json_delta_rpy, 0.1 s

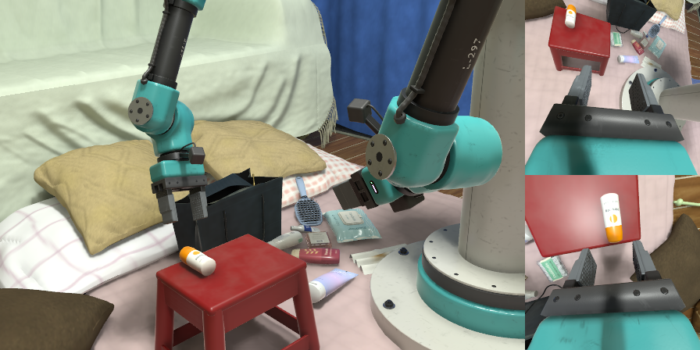R 583 -295 293, 13 46 -88, 97 13 21, 58. L 453 50 422, -5 -87 -50, -99 -4 17, 60. Camera 987 608 726, -51 -79 -34, -83 56 -4

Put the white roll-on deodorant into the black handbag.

{"right": {"position": {"x": 0.5, "y": 2.2, "z": -1.7}, "rotation": {"roll": -1.9, "pitch": 1.7, "yaw": 0.4}}, "left": {"position": {"x": 0.0, "y": -0.1, "z": 0.0}}}
